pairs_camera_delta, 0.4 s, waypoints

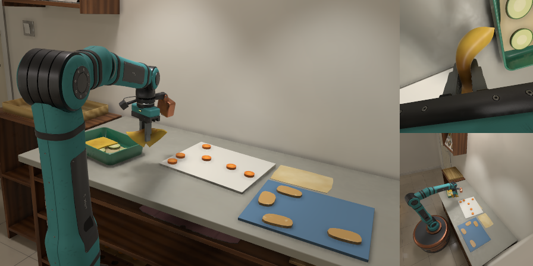R -202 15 1364, -6 94 33, -71 -27 65, 16. Camera 600, 7 -94 -33

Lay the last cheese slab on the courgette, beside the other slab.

position x=-103 y=-25 z=+49 rotation rx=+0.2 ry=+0.9 rz=+0.9 grip=+3
